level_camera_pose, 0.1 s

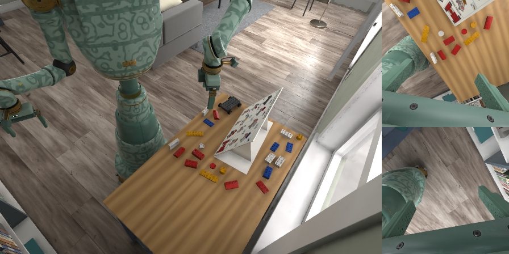R -643 766 580, 0 100 -1, -88 0 -47, 110. L 99 581 637, 1 100 2, 11 2 -99, 110. Base. Camera 1741, 4 78 63, 100 -6 0
R339692395500600499412500453110 L525645409501600502511502401110 B500500500

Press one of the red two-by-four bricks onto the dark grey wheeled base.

B501502485
